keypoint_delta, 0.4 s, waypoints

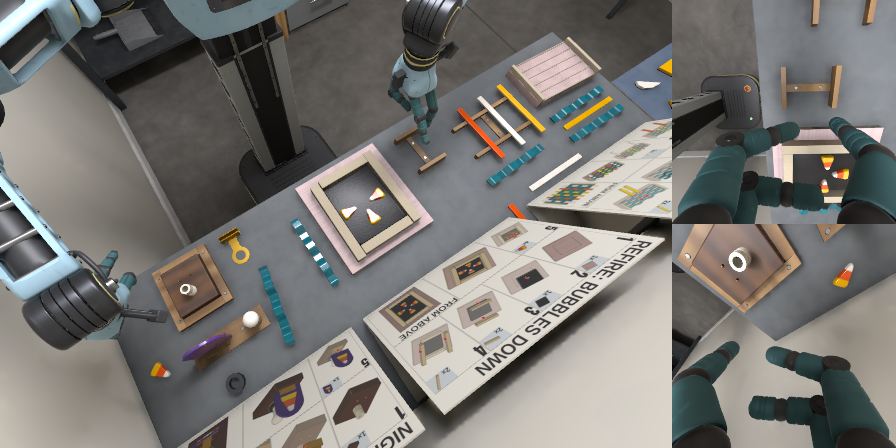R -390 573 35, -43 90 4, -10 0 -100, 28, tips 18 -53 132, 19 -8 117, -19 -21 96, -19 -91 116. L 145 597 461, 1 100 0, 52 -1 -85, 31, tips 18 53 131, 19 6 119, -19 21 85, -19 92 115. Base. Camera 739, -1 95 31, 100 1 0

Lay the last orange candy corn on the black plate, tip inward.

R508498504528515482492495495t500500500i500500500m500500494r500499499 L500500500498500504502500496t500499500i500500500m500500500r500499500 B500500500
